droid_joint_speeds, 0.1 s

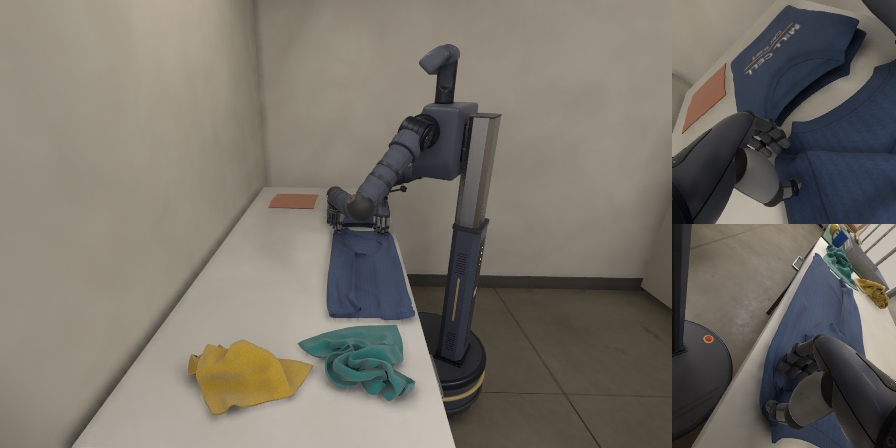R joints 33 20 -80 108 61 -65 -45, 240 65 826, 0 0 -100, -51 86 0, 40, tips 15 19 125, 21 74 125, 4 74 125, -12 75 122, -28 77 109. L joints 16 50 -46 109 58 -48 -21, 412 170 826, 0 0 -100, -51 86 0, 40, tips 15 -19 124, 21 -74 125, 4 -74 125, -13 -75 121, -27 -77 109. Torso joints 784. Base. Camera -418 1491 1487, 50 -78 -38, -84 -54 0

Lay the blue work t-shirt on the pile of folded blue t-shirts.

[-0.01, 0.00, 0.00, -0.02, 0.00, 0.01, -0.02, 0.58, 0.000, 0.000, 0.000, 0.000, 0.000, 0.000, 0.000, 0.000, 0.000, 0.000, 0.000, 0.000, 0.000, 0.000, 0.000, 0.00, -0.01, 0.00, -0.02, 0.00, 0.02, -0.02, 0.58, 0.000, 0.000, 0.000, 0.000, 0.000, 0.000, 0.000, 0.000, 0.000, 0.000, 0.000, 0.000, 0.000, 0.000, 0.000, -0.001, 0.000, 0.000, 0.00]
